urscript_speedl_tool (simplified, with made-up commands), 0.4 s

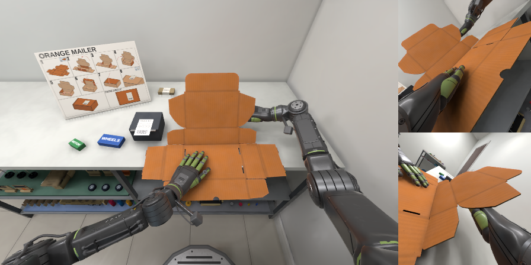R 189 509 510, -43 89 14, -84 -45 30, 29, tips 54 104 75, 27 143 98, 5 153 102, -18 145 97, -40 123 85. L -19 583 288, 17 92 35, -42 39 -82, 31, tips 55 -104 74, 27 -144 96, 4 -156 99, -18 -147 95, -40 -123 85. Base. Head 0 47. Camera 1337, 0 73 68, 100 0 0

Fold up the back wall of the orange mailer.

right: speedl(in_tool([0.157, 0.064, -0.078, 0.35, 0.31, -0.39]), a=5)
right: rq_move(182)
right: set_thumb([0.000, 0.001, -0.003])
right: set_index([0.000, -0.001, 0.002])
right: set_middle([0.000, 0.000, 0.000])
right: set_ring([0.000, 0.000, 0.000])
right: set_little([0.000, 0.000, 0.000])
left: speedl(in_tool([0.000, 0.000, 0.000, 0.00, 0.00, 0.00]), a=5)
left: rq_move(218)
left: set_thumb([0.000, 0.000, 0.000])
left: set_index([0.000, 0.000, 0.000])
left: set_middle([0.001, 0.009, 0.007])
left: set_ring([0.000, 0.004, 0.004])
left: set_little([0.000, 0.000, 0.000])
set_base([0.000, 0.000, 0.000])
set_head([0.00, 0.00])
